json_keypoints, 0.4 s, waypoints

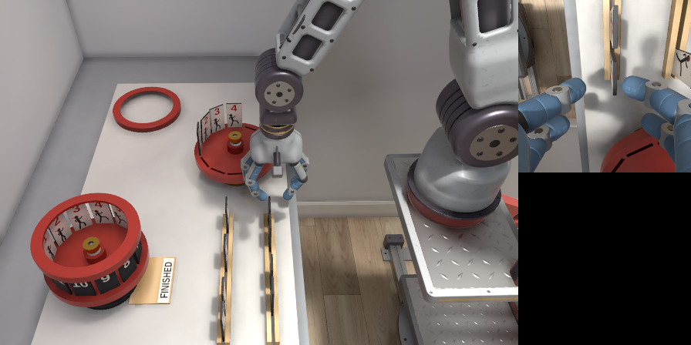R 629 -5 123, 0 0 -100, 100 0 0, 29, tips 18 -23 146, 18 23 147, -18 41 147, -18 -41 146. Base. Camera 677 619 807, -2 -70 -72, -100 3 0
{"arm": {"points": [629.6, -5.2, 243.1, 604.7, -5.3, 123.1, 654.1, -5.6, 123.0], "thumb": [18.3, -22.8, 146.4], "index": [18.4, 22.6, 147.0], "middle": [-18.4, 41.2, 146.6], "ring": [-18.4, -40.8, 146.4]}, "base": [0.0, 0.0, 0.000]}

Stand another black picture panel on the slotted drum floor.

{"arm": {"points": [640.5, -5.5, 210.1, 615.4, -5.6, 90.2, 664.6, -5.9, 90.0], "thumb": [18.5, -22.7, 146.2], "index": [18.4, 22.5, 147.0], "ring": [-18.4, -41.3, 146.6]}, "base": [-0.1, 0.1, 0.000]}
